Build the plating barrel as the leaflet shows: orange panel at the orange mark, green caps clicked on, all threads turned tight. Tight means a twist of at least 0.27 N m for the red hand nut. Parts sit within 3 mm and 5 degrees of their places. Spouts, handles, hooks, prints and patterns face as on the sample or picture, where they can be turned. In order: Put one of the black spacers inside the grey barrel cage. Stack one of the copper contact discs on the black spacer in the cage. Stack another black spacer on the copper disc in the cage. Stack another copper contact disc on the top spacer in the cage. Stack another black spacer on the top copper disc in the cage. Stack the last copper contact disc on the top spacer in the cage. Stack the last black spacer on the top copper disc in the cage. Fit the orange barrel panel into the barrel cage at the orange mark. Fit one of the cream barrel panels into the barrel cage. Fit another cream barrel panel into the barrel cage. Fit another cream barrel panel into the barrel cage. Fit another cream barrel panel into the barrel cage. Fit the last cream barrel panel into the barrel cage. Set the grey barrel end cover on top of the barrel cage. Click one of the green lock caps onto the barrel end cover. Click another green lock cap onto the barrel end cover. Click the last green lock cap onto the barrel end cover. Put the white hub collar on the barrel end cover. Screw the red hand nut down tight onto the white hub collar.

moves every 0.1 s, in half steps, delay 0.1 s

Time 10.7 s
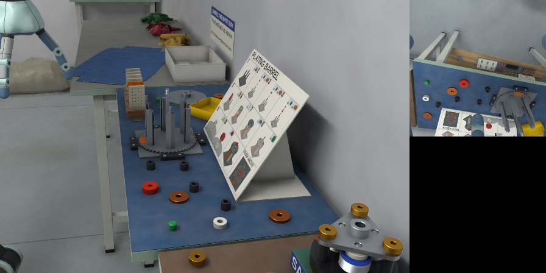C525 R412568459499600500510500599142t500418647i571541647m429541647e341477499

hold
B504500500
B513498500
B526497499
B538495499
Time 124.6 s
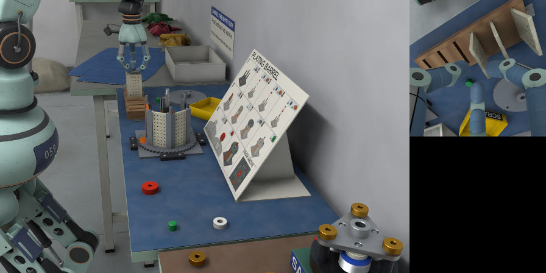C525 R444606607500600500574500567022t500481646i516510646m484509647e408483555

R501506502500502500500
R500514503
R501522504500502500500
R500528503
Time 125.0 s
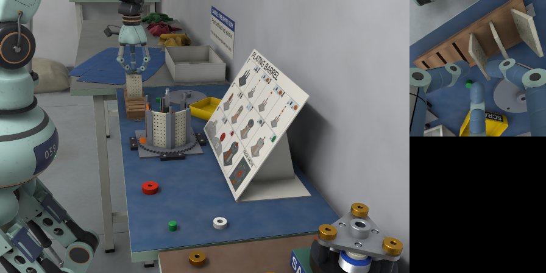C525 R444607607500600500575500566022t500481646i516510646m484509647e409483555

R501524502
R500518500
R500510500
hold
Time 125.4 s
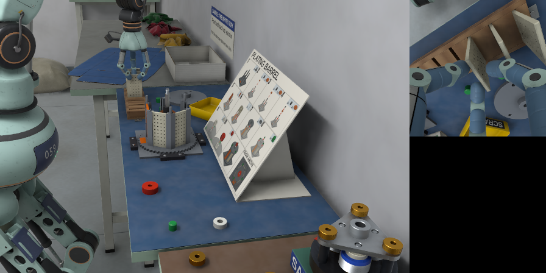C525 R444612608500600500575500566022t500481646i516510646m484509647e411485558

hold
R500500500t500505500i497498501m505497500
hold
Ri496498500
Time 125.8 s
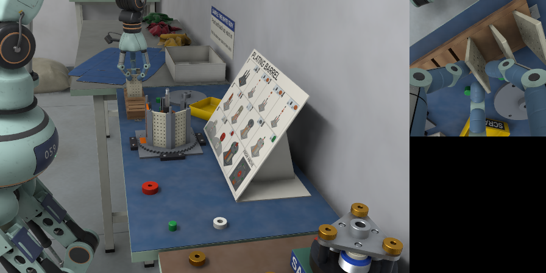C525 R444612608500600500575500566018t500483646i515509647m485508647e412485558

Rt500505500i495497500m505497500
Ri495497500m505497500
Rt500505500i496497500m505497500
Rt500505500i499499499m501499499
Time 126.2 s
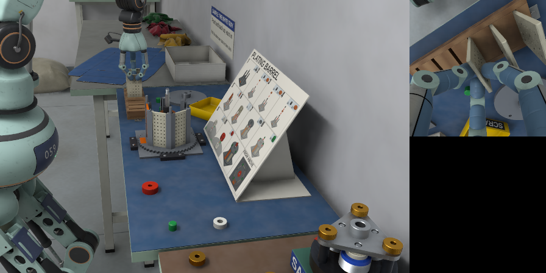C525 R444612608500600500575500566008t500488647i511507648m490505647e412486558

Rt500505500
Rt500506499
Rt500504498i493495497m506497498
Rt500509494i486491492m513493493
hold
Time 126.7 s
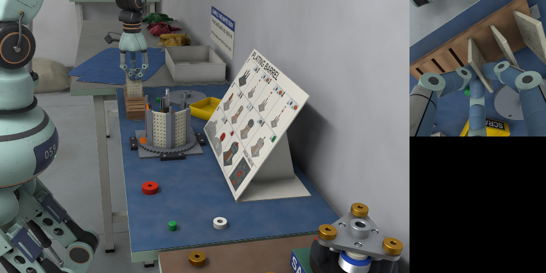C525 R444612607500600500575500566005t500492647i511508647m491504646e412485558

R500498500t500510494i485490491m513493492
R500486500t500511494i484490490m514493491
R502472499500502500500
R513452493500508500500i484490490m514493491
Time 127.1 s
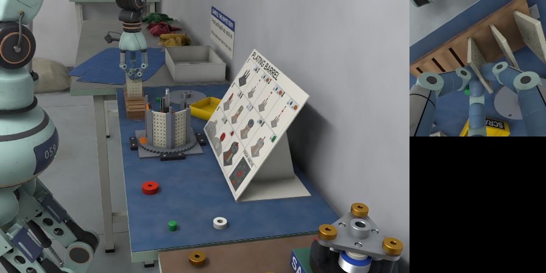C525 R444611608500600500575500566002t500492646i510506647m494503646e411485558

R527436486500516500500
R541438475500526500500t500512493i483489489m515493490
R553450467500532500500
R556458462498536501500t500513493i483489489m516493490
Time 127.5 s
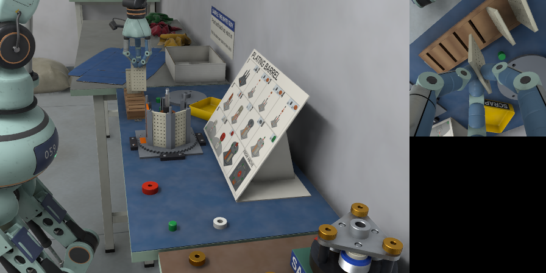C525 R449599605500600501582499557001t500492646i509506647m494502645e408482551

R556462457498538501500
R554464456499536498500t500514492i481488487m517492488
R552466452499536498500m518492488
R552464450500538500500
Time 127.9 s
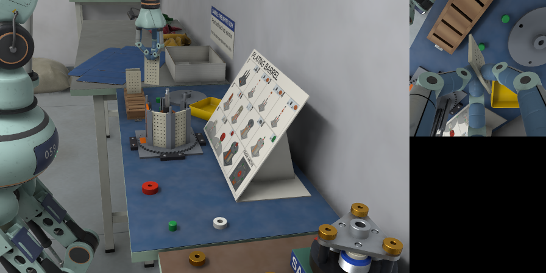C525 R462591596500600500595500532001t500492646i509506647m494502645e408481546

R550466449500536500500i480487486
R546468444499536498500t500515491m519491487
R545468443499536498500
R543470440500536500500
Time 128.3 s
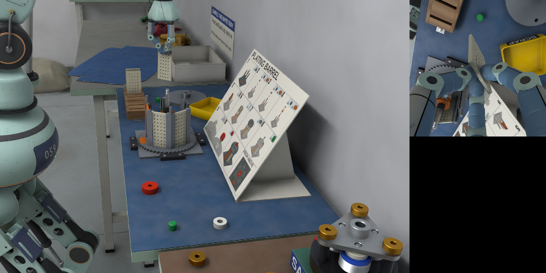C525 R473583584500600500600500504001t500492646i509506647m494502645e408480542

R541472438498536501500
R536472437497536500500
R534474434499538498500
R528476430500536500500
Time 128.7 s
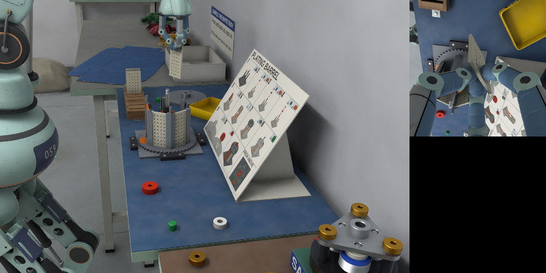C525 R482577571500600500597500477001t500493646i509506647m494502645e409480538

R527480428500536500500
R523484426500536500500
R519488424499536498500
R514498423497536500500
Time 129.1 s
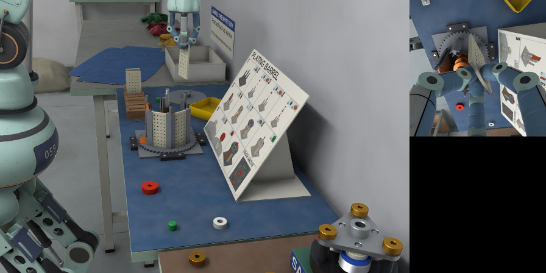C525 R488572555500600501587501451001t500493646i509506647m494502645e409480534

R508510425498536501500
R504532438500532500500
R500550453499526498500
R498548474497516500500
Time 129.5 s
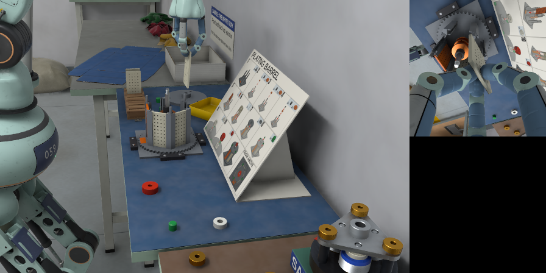C525 R490575540500600501571500430001t500493646i509506647m494502645e409480531

R500534493
R498518501
R498504501500500500500
R500500500
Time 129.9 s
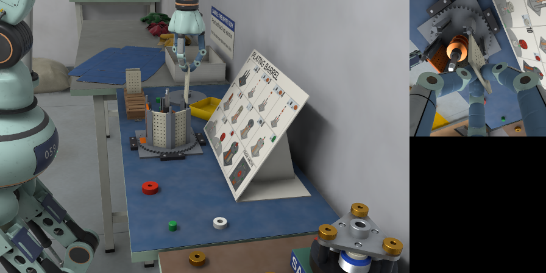C525 R490583536500600500566500425001t500493646i509506647m494502645e412481531

hold
hold
hold
R497506500500494493500
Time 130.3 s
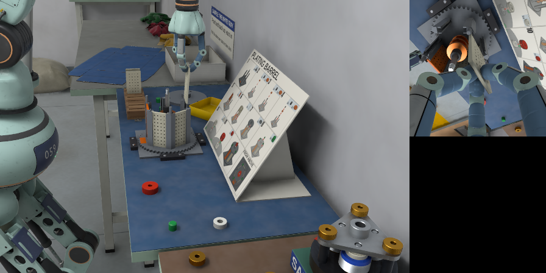C525 R490583536500600500566500425001t500493646i509506647m494502645e412481531

R495512496499488488500
R495516496
R497522500500496497500i480486486m519492487
R500536500
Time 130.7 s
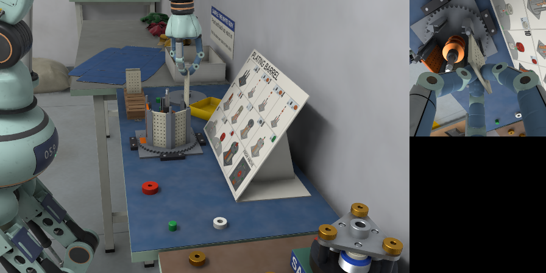C525 R489585536505600500570496429001t500493646i509506647m494502645e410480531

R500548500
R500560500
R500572500
R503572500
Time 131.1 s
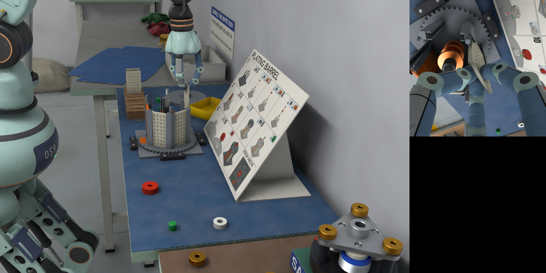C525 R489597536506600500570496429001t500493646i509506647m494502645e415482531

R503568500
R500550500
R500530500
R500514500
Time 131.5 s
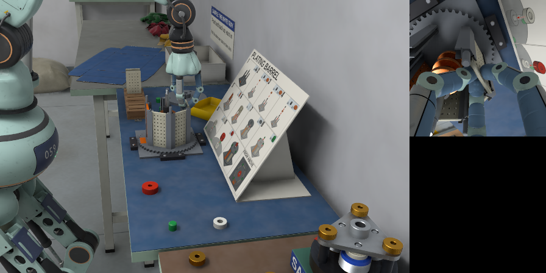C525 R489610536506600500570496429001t500492646i509506647m494502645e423487531

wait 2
Rt500511494i485489490m515495491
R500498500t500504498i495496497m505498497
Rt500499500i501500500m499500500
R500496500t500497500i503502500m497502500
R500488500t500495500i504502500m496503500
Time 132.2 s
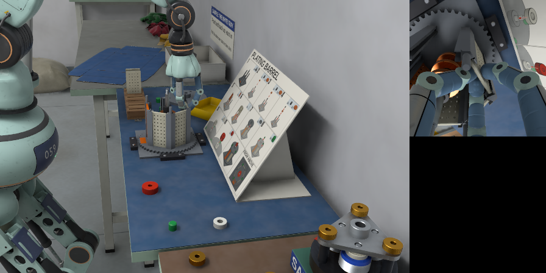C525 R489611536506600500570496429003t500491646i510507647m493502646e423487531

R502478503500502500500t500490499i507504499m492506500
R506460515t500490500i505503500m491507501
R510448535500504500500t500494500i503501500
R513450562501510502500m497503501
